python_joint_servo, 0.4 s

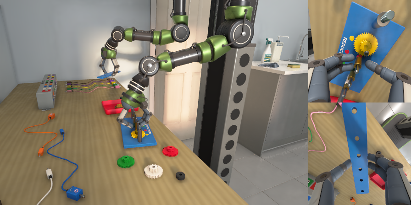R joints 20 -11 105 -15 -58 -156, 424 -368 145, -2 1 -100, -77 64 2, 33, tips 0 -26 145, 12 25 146, -12 25 146. L joints -13 -8 84 -17 -43 -151, 434 158 31, -8 -1 -100, 99 12 -8, 23, tips 0 21 129, 12 -20 131, -12 -20 131. Torso joints 835. Base. Camera 649 807 374, -38 -86 -33, -92 40 2
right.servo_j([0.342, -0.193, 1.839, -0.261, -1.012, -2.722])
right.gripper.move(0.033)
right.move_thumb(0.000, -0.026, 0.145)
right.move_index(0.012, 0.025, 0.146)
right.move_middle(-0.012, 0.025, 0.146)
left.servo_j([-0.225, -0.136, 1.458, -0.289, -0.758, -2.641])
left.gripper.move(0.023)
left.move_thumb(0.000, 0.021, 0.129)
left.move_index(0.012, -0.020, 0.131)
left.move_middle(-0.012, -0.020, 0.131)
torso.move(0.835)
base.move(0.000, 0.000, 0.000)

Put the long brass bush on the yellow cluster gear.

right.servo_j([0.342, -0.193, 1.840, -0.261, -1.014, -2.722])
right.gripper.move(0.018)
right.move_thumb(0.000, -0.006, 0.138)
right.move_index(0.012, 0.008, 0.141)
right.move_middle(-0.012, 0.007, 0.140)
left.gripper.move(0.009)
left.move_thumb(0.000, 0.013, 0.130)
left.move_index(0.012, -0.011, 0.131)
left.move_middle(-0.012, -0.012, 0.131)
